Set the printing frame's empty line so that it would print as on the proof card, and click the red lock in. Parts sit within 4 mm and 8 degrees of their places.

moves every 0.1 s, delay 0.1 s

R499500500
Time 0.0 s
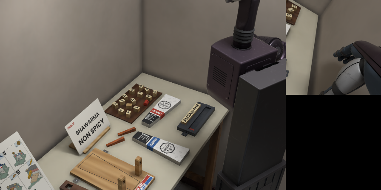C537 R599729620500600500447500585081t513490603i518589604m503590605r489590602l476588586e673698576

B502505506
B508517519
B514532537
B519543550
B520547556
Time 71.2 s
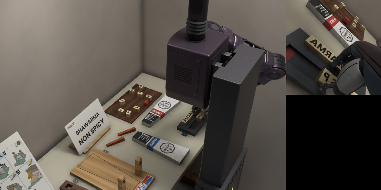C537 R566776588498600498414499550025t513514604i512565605m505537556r492534550l482533545e627686552

R451495517500486499500r500501503l501499503
R445499519500484500500m500499503
R444500519501484500500r500500503
R444499519501484500500l500500501
R444499519500484500500
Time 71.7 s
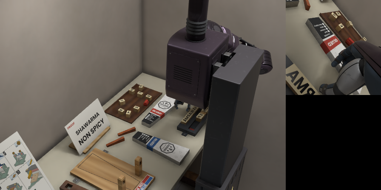C537 R543773596499600498404500528025t513513604i512565605m505536562r492535554l482533549e618693572

R445499519500484500500
R445499520500484500500e454508544
R446499519500484500500e452510535
R445499520501483500500e449512528
R445499519501484500500
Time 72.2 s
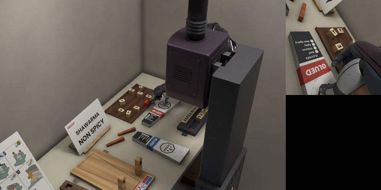C537 R516773605500600498400500501025t513513604i512565605m505536562r492534555l482533550e596699594

R444499519501484501500
R443498519500484501500
R443498520500484501500
R445498519501484500500
R447499518501484500500
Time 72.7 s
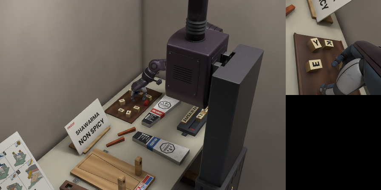C537 R489773615500600499404500473025t513513604i512565605m505536562r492534555l482533550e567705601

R456501515501487500500
R467503511501490501500
R482503506501494500500
R494501501501498500500
hold
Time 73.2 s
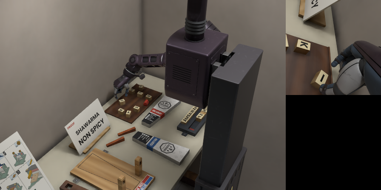C537 R469774622500600499411500454025t513513604i512565605m505536562r492534555l482533550e537704600

hold
hold
hold
hold
R502499499
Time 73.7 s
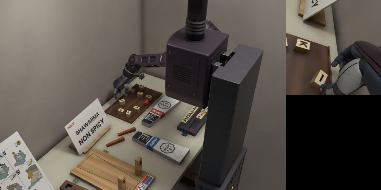C537 R469774622500600500411500454025t513513604i512565605m505536562r492534555l482533550e537704600

hold
hold
hold
R500507498
R500515497
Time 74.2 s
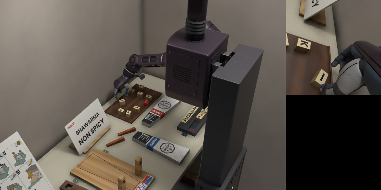C537 R470774622500600500411500454025t513513604i512565605m505536562r492534555l482533550e538704600

R500517498
R500513498
hold
hold
hold
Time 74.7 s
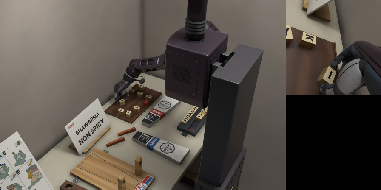C537 R470781622500600500411500454025t513513604i512565605m505536562r492534555l482533550e532704597

hold
R500500499t500505500i501495500
R500501499
Rt500505500i500495500
R500501498t500504500i500495500
R500500498t500504500i500495500
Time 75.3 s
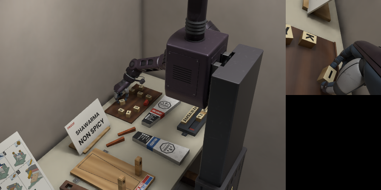C537 R470781622500600500411500454018t513518604i513560605m505536562r492534555l482533550e532704597

R500497499t500504500i500494500
R500489499t500499500i500498500
R502482499t500505499i500494499
R509475496501503500500t501510498i502490497m500500498r500500498l500500498
R518473492501507499500t501515496i502487496m500500497l501500498
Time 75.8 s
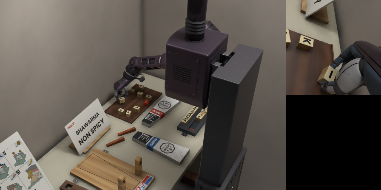C537 R470777622500600500411500454015t513519605i513557606m505536562r492534555l482533550e536704598

R534481484500512499500r500500497
R546491479500515498500t501515496i501487496m500500497l501500498
R553498475500517498500m500500497r500500498
R553499475500517498500r500500498l500500498
R553499474500517498500i502486496m500500497r500500498l500500498
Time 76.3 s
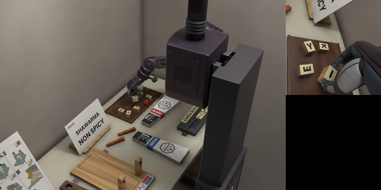C537 R490771614504600501403504476013t513521604i512556605m505536557r492534552l483533547e566705602

R553500475500517498500
R552499475500517498500m500500498r500500498l500500498
R552500476499517498500
R552500476499517498500m500501498r500501498l500501499
R554501476499517497500
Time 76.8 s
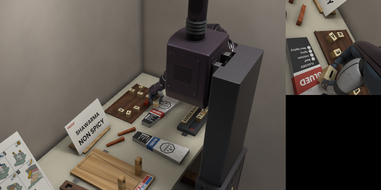C537 R516770602507600500400507505013t513521604i512556605m505536554r492534549l482533544e594698597

R554501475499517497500
R554501476499517497500e543490453
R554501476499517497500m500501500r499501499l500501499e540489448
R554501477500517497500
R552501477500516497500
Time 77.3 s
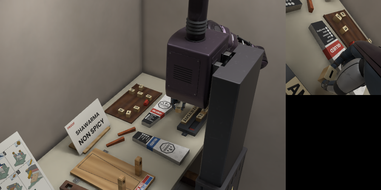C537 R543770591510599496406511533014t513521604i512556605m505538553r492535548l482534543e616692577

R549502479499516497500
R539506483499512498500
R525510488499508499500
R512508494500504499500
hold
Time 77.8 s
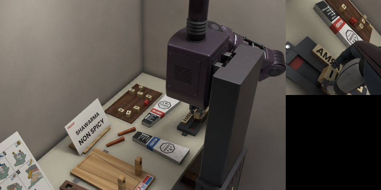C537 R563773582511599493416514552014t513521604i512556605m505538553r491535547l482535543e627685555

R499501500
hold
hold
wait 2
R497499500
hold
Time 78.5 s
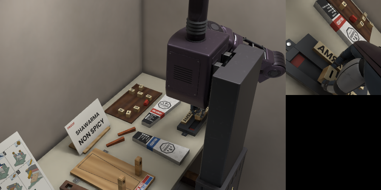C537 R564773582512599493416514552014t513521604i512556605m505538553r491535547l482535543e627685554

hold
R498500500
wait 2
R499507500499500500500
R499513500498500501500
R498514501
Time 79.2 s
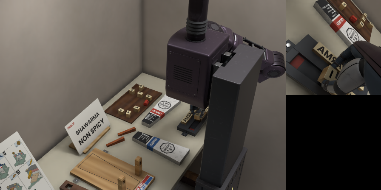C537 R563774583512599492416514552014t513521604i512556605m505538553r491535547l482535543e626686554

R498510500
R497505501
R497503500501500500500
R499503500503500504500
R501504499505500508500
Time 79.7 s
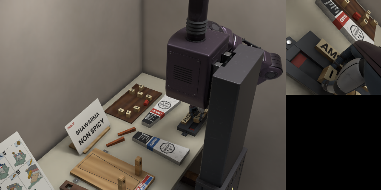C537 R563778583511599491416514552014t513521604i512556605m505538553r491535547l482535543e625689555

R502505499505500509500
R502505500505500507500
hold
R501501500
R500501500
